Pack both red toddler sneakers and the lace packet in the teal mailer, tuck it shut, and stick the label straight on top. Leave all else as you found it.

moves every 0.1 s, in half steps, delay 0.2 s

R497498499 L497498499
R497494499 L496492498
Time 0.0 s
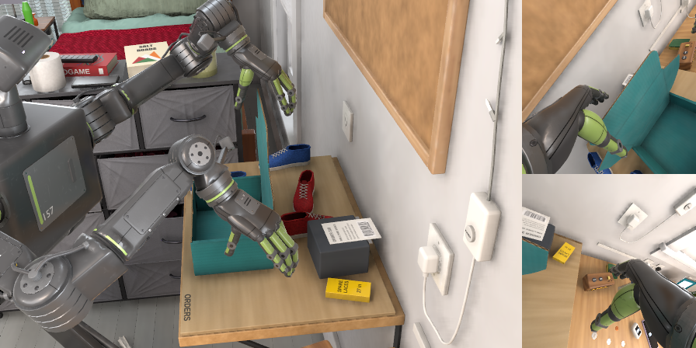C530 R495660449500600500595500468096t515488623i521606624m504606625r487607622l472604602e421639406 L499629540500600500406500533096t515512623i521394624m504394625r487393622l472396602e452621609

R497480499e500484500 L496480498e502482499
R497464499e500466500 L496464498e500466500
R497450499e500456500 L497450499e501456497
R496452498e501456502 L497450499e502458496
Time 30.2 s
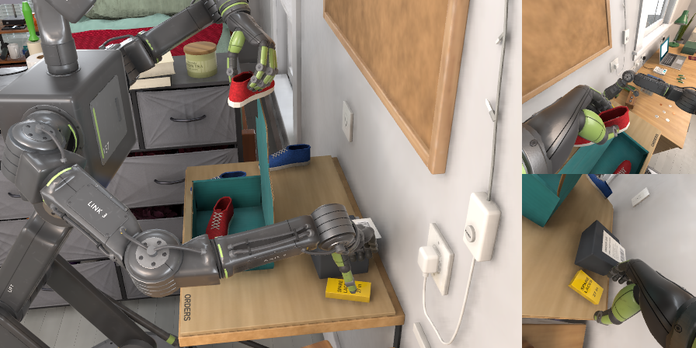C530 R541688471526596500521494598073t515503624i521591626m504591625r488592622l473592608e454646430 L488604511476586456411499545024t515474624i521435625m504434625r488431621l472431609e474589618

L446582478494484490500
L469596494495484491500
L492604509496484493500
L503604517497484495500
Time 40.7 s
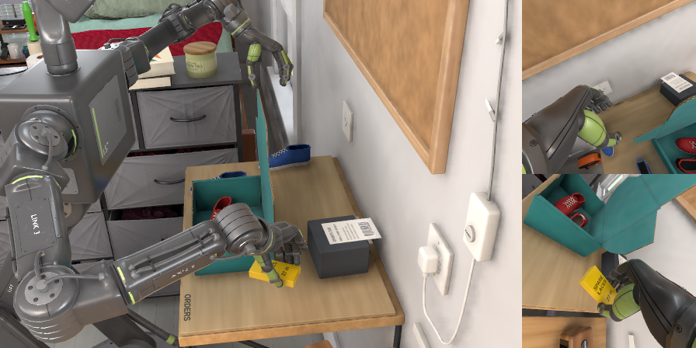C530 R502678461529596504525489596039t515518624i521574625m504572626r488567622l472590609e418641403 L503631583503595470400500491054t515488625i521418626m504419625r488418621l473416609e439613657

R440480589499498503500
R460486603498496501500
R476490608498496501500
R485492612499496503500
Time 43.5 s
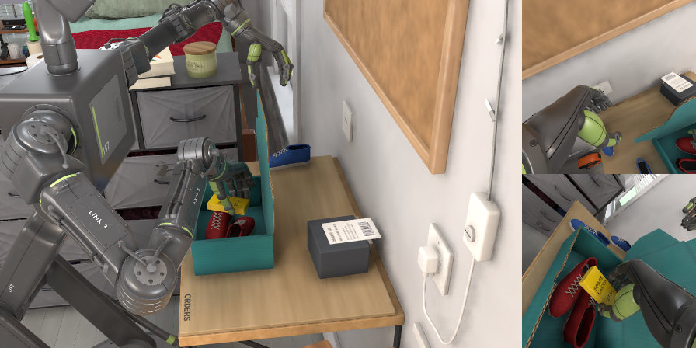C530 R479683526526596501518494598039t514518624i521574625m504572626r488567622l472590609e447658431 L504631583503595470400500491054t515488625i521418626m504419625r488418621l473416609e439613657

R497514499
hold
Rt503515498i500492499
hold
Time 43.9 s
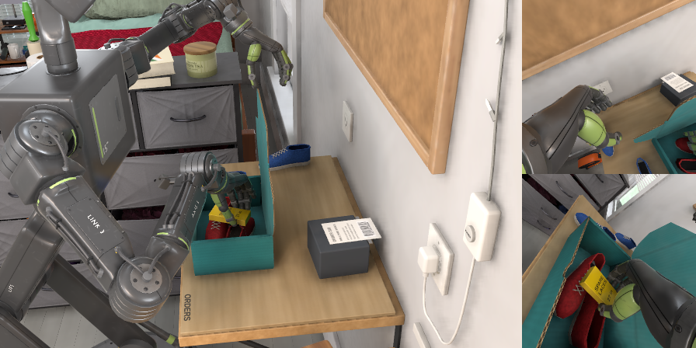C530 R479690527527596501518494598039t513518624i520574625m504573626r488567622l472590609e445661431 L503631583503595470400500491054t515488625i521418626m504419625r488418621l473416609e439613657

Rt503511499i500494499m500496499
Rt500504500i500498500m500498500
R498498497t499499500i500501500m500501500r500501500l500501500
R498496497t499497500i500503500m500503500r500504500l500503499
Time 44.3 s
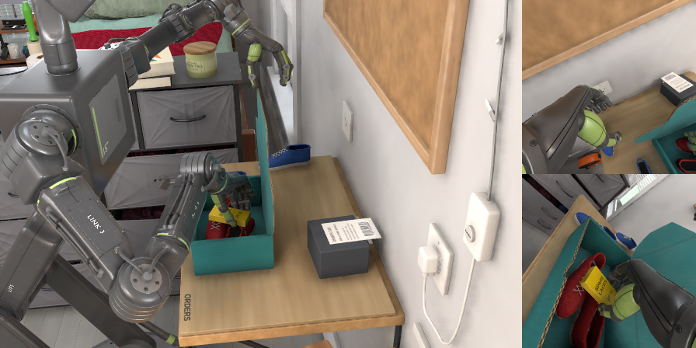C530 R479690527527596501518494598040t514518624i521574625m504573626r488567622l472590609e444662431 L504631583503595470400500491054t515488625i521418626m504419625r488418621l473416609e439613657

R499492498t500495500i500505500m500505500r500506500l500505498
R497474499t501489500i500511500m500513499r500514500l500508497
R497452499t502493500i500508500m500510499l500504498
R497430499r500511500l500499500
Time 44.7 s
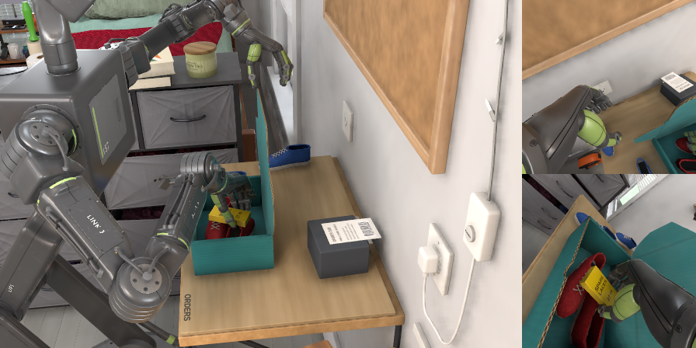C530 R479690526527596501518494598046t513515624i521577626m504576626r488571622l472592608e445661431 L504631583503595470400500491054t515488625i521418626m504419625r488418621l473416609e439613657

R497414499t501500500m500501500l500495502e538452506
R497412499l500493503
R497420499l500494502
R497440499
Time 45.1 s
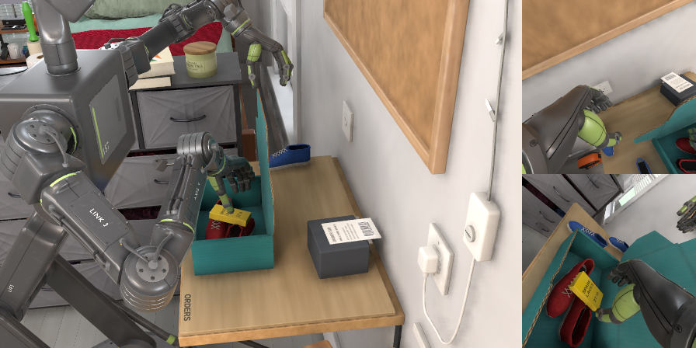C530 R479676526527596501518494598062t515508624i521585626m504586625r488585622l472594607e450655431 L504631583503595470400500491054t515488625i521418626m504419625r488418621l473416609e439613657

R499460498
R498480497
hold
R497498499
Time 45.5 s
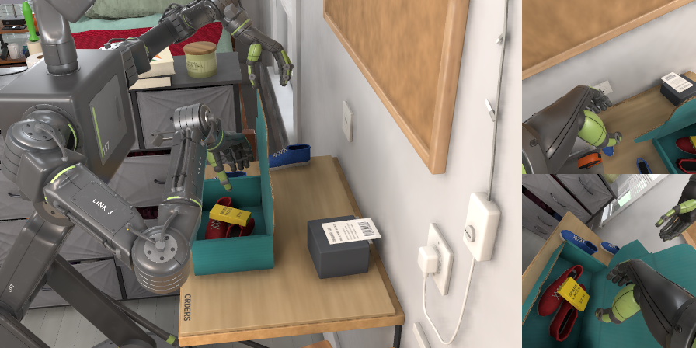C530 R479663526527596501518494598062t515508624i521585626m504586625r488585622l472588609e455647433 L504631583503595470400500491054t515488625i521418626m504419625r488418621l473416609e439613657

hold
hold
B493498504
B482494510
B469490517
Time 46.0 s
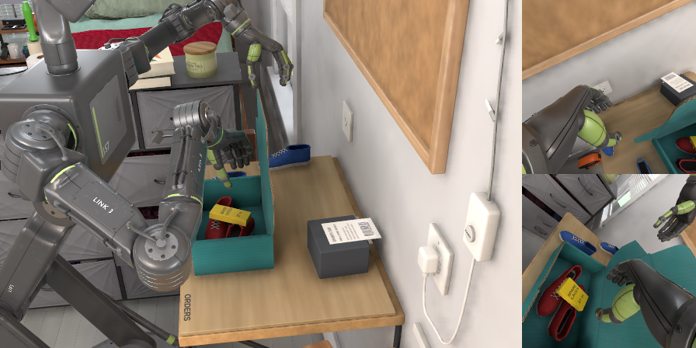C530 R479662527526596501518494598062t515508624i521585626m504586625r488585622l472588609e456647433 L503631583503595470400500491054t515488625i521418626m504419625r488418621l473416609e439613657

B458486522
B449482527
B444480530
B442479532
